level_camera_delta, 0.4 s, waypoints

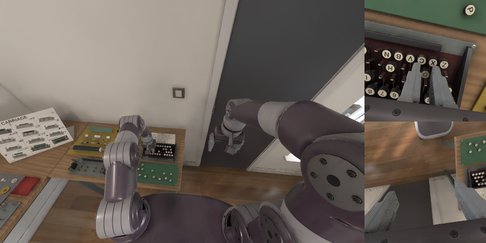R 172 487 286, 0 100 0, -100 0 9, 94. L -236 882 498, 0 100 0, -100 0 8, 19. Base. Camera 929, 0 74 67, 100 0 0

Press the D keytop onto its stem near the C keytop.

R500500500 L500495500500500500481 B500500500
